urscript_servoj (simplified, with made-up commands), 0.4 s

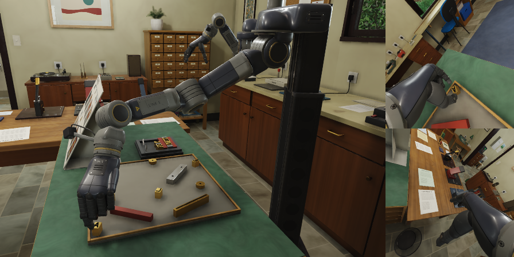R joints 93 72 -43 122 75 -108 27, 340 -400 312, 0 -1 -100, 97 -26 0, 96, tips 15 -12 123, 21 106 124, 4 106 125, -13 107 122, -28 104 102. L joints 18 63 59 41 -74 -58 42, 531 634 51, 0 0 -100, -6 -100 0, 17, tips 15 -24 124, 15 -69 125, 6 -44 74, -10 -40 66, -21 -39 60. Torso joints 581. Base. Camera 297 1156 446, 3 -95 -32, -100 -4 2
right: servoj([1.6163, 1.2620, -0.7473, 2.1305, 1.3129, -1.8804, 0.4652])
right: rq_move(0)
right: set_thumb([0.015, -0.012, 0.123])
right: set_index([0.021, 0.106, 0.124])
right: set_middle([0.004, 0.106, 0.125])
right: set_ring([-0.013, 0.107, 0.122])
right: set_little([-0.028, 0.104, 0.102])
left: servoj([0.3139, 1.1076, 1.0376, 0.7127, -1.2932, -1.0140, 0.7306])
left: rq_move(209)
left: set_thumb([0.015, -0.024, 0.124])
left: set_index([0.015, -0.069, 0.125])
left: set_middle([0.006, -0.044, 0.074])
left: set_ring([-0.010, -0.040, 0.066])
left: set_little([-0.021, -0.039, 0.060])
set_torso([0.581])
set_base([0.000, 0.000, 0.0000])

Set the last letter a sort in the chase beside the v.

left: servoj([0.3378, 1.0921, 1.0171, 0.6495, -1.3230, -1.0069, 0.8301])
